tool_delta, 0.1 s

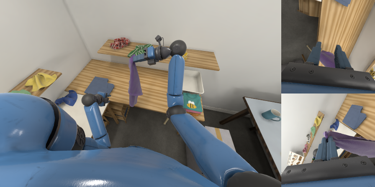R -27 332 472, -88 41 25, 48 72 51, 5. L -260 648 405, 15 82 56, 20 -57 79, 38. Base. Camera 1716, 0 82 57, 100 0 0

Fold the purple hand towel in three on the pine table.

R500500500500500500501 L500500500 B500500500
